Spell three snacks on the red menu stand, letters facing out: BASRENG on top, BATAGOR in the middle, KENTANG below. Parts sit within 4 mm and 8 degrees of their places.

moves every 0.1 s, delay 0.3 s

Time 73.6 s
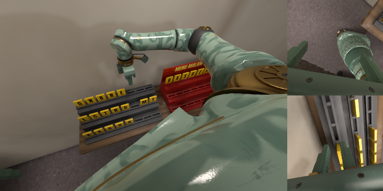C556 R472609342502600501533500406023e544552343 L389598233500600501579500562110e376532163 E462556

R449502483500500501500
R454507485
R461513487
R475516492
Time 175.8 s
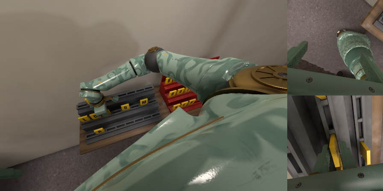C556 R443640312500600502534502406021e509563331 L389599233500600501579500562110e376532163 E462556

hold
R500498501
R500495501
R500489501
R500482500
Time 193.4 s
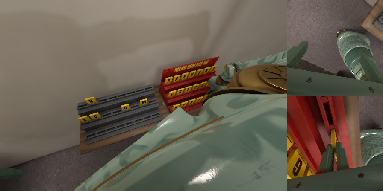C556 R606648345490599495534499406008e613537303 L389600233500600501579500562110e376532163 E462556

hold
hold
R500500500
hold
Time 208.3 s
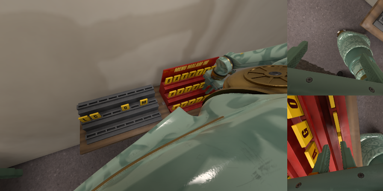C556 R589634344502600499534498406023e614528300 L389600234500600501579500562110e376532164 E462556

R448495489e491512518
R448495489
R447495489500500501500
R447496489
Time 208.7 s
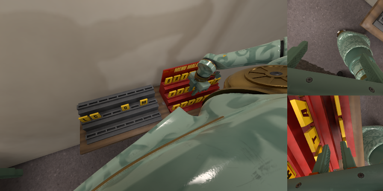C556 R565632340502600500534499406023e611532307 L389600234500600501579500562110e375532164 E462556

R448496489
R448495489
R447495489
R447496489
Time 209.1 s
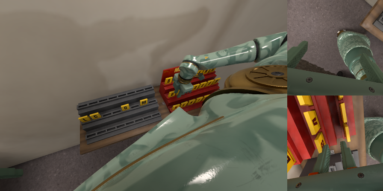C556 R542630336501600500534500406023e602539319 L389600234500600501579500562110e376532164 E462556

R447496489e459516529
R448495489500500501500e454512527
R448495489
R447495489
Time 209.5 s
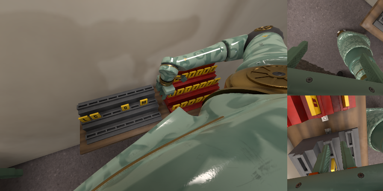C556 R518628331501600500534500406023e586547332 L389600234500600501579500562110e376532164 E462556

R447495489
R448496489
R447496489
R452503490
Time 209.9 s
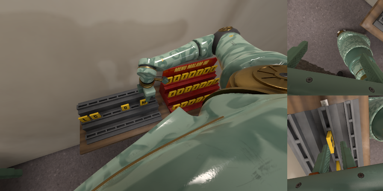C556 R495625326501600501533500406023e563552341 L389600233500600501579500562110e376532163 E462556

R459512491
R473524494
R488533498
R498533500
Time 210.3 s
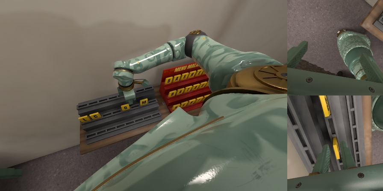C556 R474627322501600501533500406023e541556343 L389600234500600501579500562110e376532164 E462556

R501525500
R501514500
hold
hold
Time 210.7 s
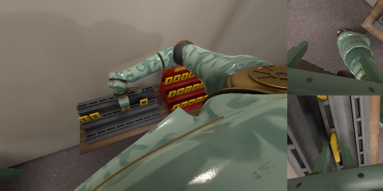C556 R470640321501600501534500406023e537563340 L389600233500600501579500562110e376532163 E462556

hold
hold
R501500500500500500477
hold
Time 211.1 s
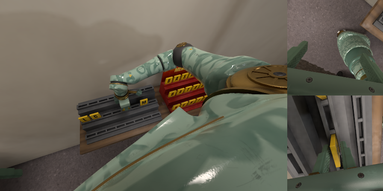C556 R470641321500600501534501406023e537564340 L389600234500600501579500562110e376532163 E462556

hold
hold
R500499500
R500497500
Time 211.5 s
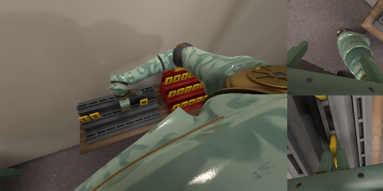C556 R470641321500600501534501406008e537564340 L389600233500600501579500562110e376532163 E462556

R500492499
R500486499
R500478499
R501467497
R504462494
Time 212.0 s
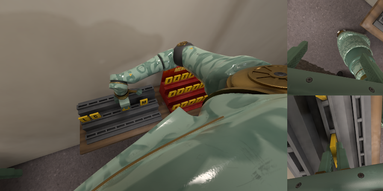C556 R470638321500600501534501406008e537562340 L389600233500600501579500562110e376532163 E462556

R511467490
R521477489
R535488496
R547496504
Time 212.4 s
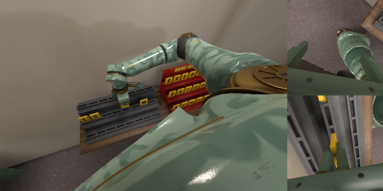C556 R472624319500600501534501406008e540555343 L389600234500600501579500562110e376532163 E462556

R553502508
R555504510
R555505511
R554505511
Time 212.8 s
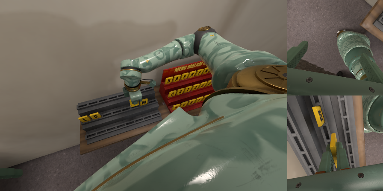C556 R491621319500600501534501406008e558551342 L389600233500600501579500562110e376532163 E462556

R555504511
R554504511
R554504511
R554504511
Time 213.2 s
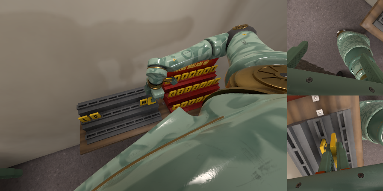C556 R515623324500600500534500406008e584546333 L389600233500600501579500562110e376532163 E462556

R554504511500500499500
R554504511
R554504511
R554504511
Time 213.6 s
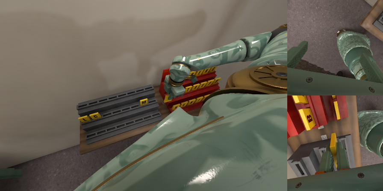C556 R539625329500600500534500406008e603538318 L389600234500600501579500562110e376532163 E462556

R554505511e518487467
R554505511
R554504511
R554504511
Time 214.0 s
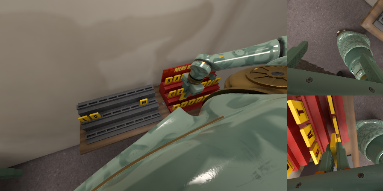C556 R564627334501600499534499406008e614530302 L389600233500600501579500562110e376532163 E462556

R554505511
R554504511e504497488
R554504511e504501489
R554504511e502502495
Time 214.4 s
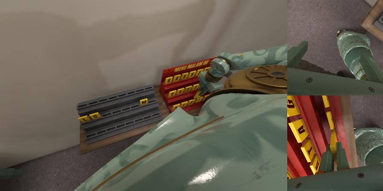C556 R588629338501600499534499406008e617526293 L389600233500600501579500562110e376532163 E462556

R554504511e501504498
R554504511e500506502
R553505512e499511507
R548507514e497514511
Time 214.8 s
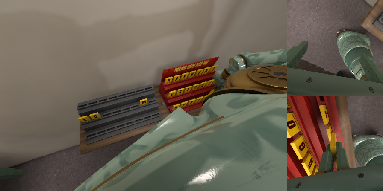C556 R612632343501600499534498406008e618527290 L389600234500600501579500562110e376532163 E462556

R535511517e494517518
R520517519
R506527517
R498532513500500500500
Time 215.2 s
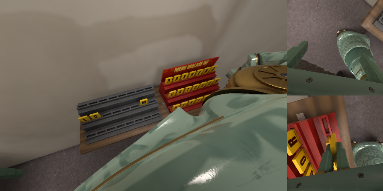C556 R632635349501600499534498406008e616533296 L389600234500600501579500562110e375532164 E462556

R497527508e482512529
R499518503e484505524
R500509499e491501513
Re497499504
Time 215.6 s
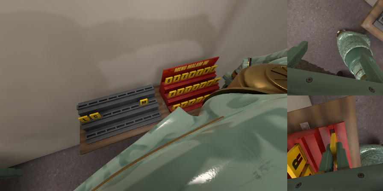C556 R633646354501600499534498406008e610540309 L389600233500600501579500562110e376532163 E462556

hold
hold
hold
R500500501500500499500
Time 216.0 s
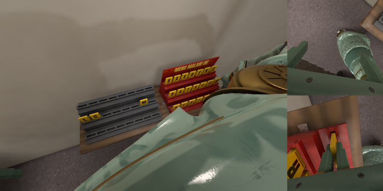C556 R634649355502600499534498406008e607541312 L389600234500600501579500562110e376532163 E462556

hold
R500502500
R500505500
R500506500
R500505500
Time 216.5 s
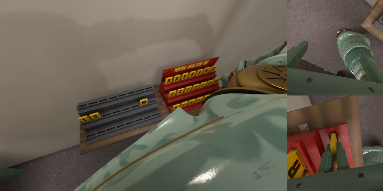C556 R634649355502600499534498406008e607541313 L389600233500600501579500562110e376532163 E462556

R500505500
R500505499
R500505499
R500505500
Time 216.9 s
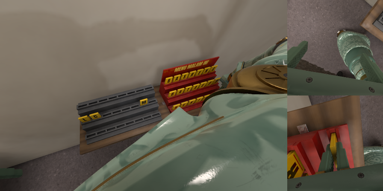C556 R634651355502600499534498406008e604542316 L389600233500600501579500562110e376532163 E462556

hold
hold
R500501500501501499500
hold
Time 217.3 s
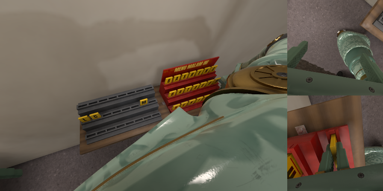C556 R634653355502600499534498406008e602544318 L389600234500600501579500562110e376532163 E462556

R500501500500500500500
hold
hold
R500500500
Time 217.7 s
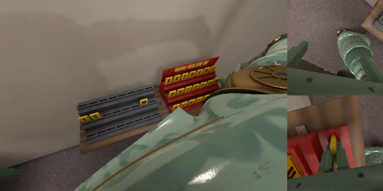C556 R634653355503600500534499406008e603544318 L389600234500600501579500562110e376532164 E462556

hold
hold
hold
hold
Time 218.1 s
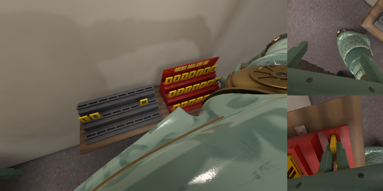C556 R634653355503600499534498406008e603543318 L389600234500600501579500562110e376532164 E462556

hold
hold
hold
R500500500500500500519
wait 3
R500498499
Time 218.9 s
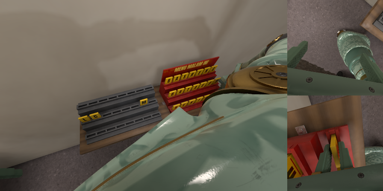C556 R634653355502600499534498406027e603544318 L389600233500600501579500562110e376532163 E462556

R500491499
R499483500
R500471499
R501460497
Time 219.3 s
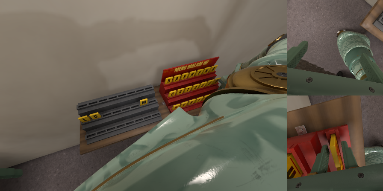C556 R634652355503600499534498406027e603543317 L389600233500600501579500562110e376532163 E462556

R505455489e517469469
R508455480500499499500e515467468
R508461476e512470466
R508469475
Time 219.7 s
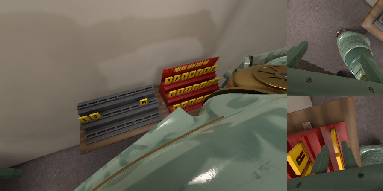C556 R634636352503600499533498406027e613532303 L389600233500600501579500562110e375532163 E462556

R507478479
R504486485
R502493493
hold
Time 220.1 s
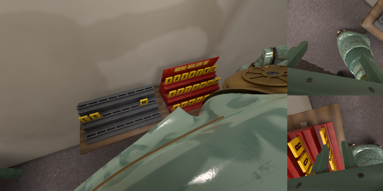C556 R637624343503600499533498406027e617523292 L389600234500600501579500562110e376532164 E462556

hold
hold
hold
hold
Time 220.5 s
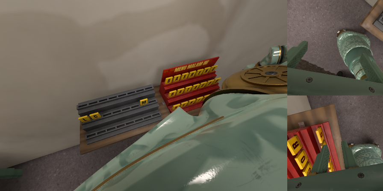C556 R638621341503600499534498406027e617520288 L389600233500600501579500562110e376532163 E462556

hold
hold
hold
hold
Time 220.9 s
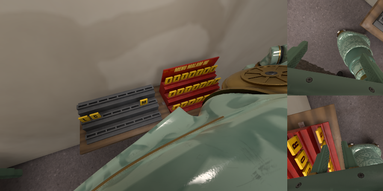C556 R638621341503600499534498406027e617520288 L389600234500600501579500562110e376532163 E462556

hold
hold
hold
hold
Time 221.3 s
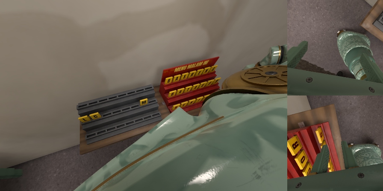C556 R638621341503600499534498406027e617520288 L389600234500600501579500562110e376532163 E462556

done
